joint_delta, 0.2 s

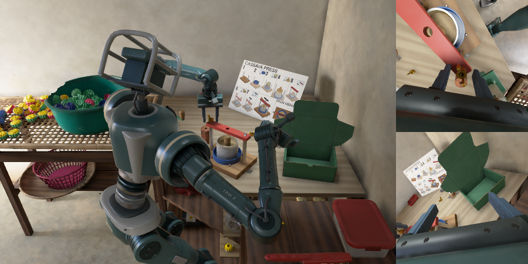R joints 25 74 -6 135 65 -59 -131, 465 -261 293, 82 33 -48, 21 -94 -28, 110. L joints 107 37 -96 109 -76 89 -55, 413 121 204, 0 0 -100, -81 59 0, 46. Torso joints 343. Base. Camera -399 -959 986, 48 70 -53, 81 -58 -4

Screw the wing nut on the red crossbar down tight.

L498501499462498508487500 B500500500
